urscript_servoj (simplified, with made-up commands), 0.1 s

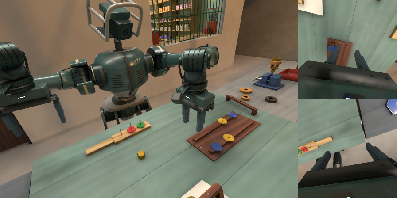R joints 121 75 -91 111 -71 113 -140, 358 -360 166, 1 0 -100, 0 -100 0, 110. L joints 101 18 -85 72 -83 101 -28, 531 81 104, 0 1 -100, -99 -12 0, 48. Torso joints 262. Base. Camera 833 -189 415, -82 33 -47, 42 90 -10
right: servoj([2.1105, 1.3039, -1.5883, 1.9427, -1.2427, 1.9751, -2.4367])
right: rq_move(0)
left: servoj([1.7543, 0.3223, -1.4845, 1.2618, -1.4543, 1.7678, -0.4912])
left: rq_move(144)
set_torso([0.262])
set_base([0.000, 0.000, 0.0000])

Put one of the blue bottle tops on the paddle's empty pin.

left: servoj([1.7325, 0.3242, -1.5084, 1.0882, -1.5018, 1.7467, -0.6759])
